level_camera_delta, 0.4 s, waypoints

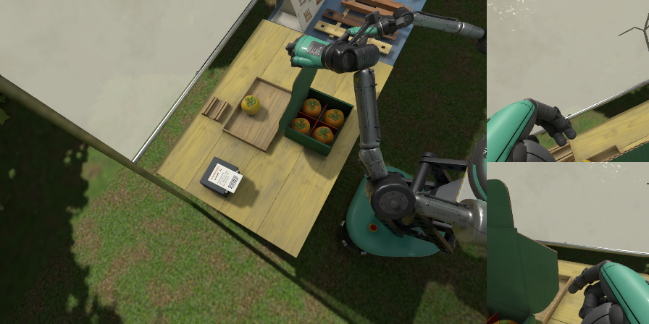R 300 820 703, -48 71 -51, -86 -27 43, 52, tips 15 1 124, 15 93 125, 6 44 74, -10 41 66, -22 39 59. L 119 615 532, -5 92 39, 83 25 -50, 40, tips 15 -19 125, 24 -74 125, 6 -74 125, -10 -40 66, -22 -39 59. Base. Camera 1809, -9 94 33, 100 10 0

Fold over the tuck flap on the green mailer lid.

R451469539454534508501t500500500i500499500m500500500r500500499l500500500 L500501499500500500499i500501500m500500500r501500500l500500500 B500500500
